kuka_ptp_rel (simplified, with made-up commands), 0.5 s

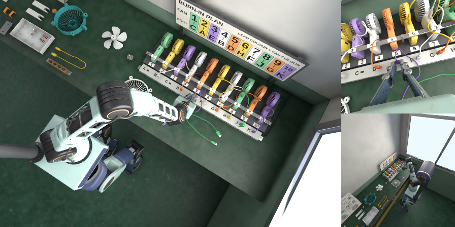R joints 35 46 -10 112 104 31 -138, 522 -307 62, 60 0 -80, 0 -100 0, 15. Torso joints 372. Base. Camera 200 -396 1232, 16 12 -98, 52 -85 -1

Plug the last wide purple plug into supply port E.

PTP_REL {A1 -0.11, A2 0.94, A3 -0.04, A4 -0.26, A5 1.29, A6 0.21, A7 -1.21}
GRIP(0.3)
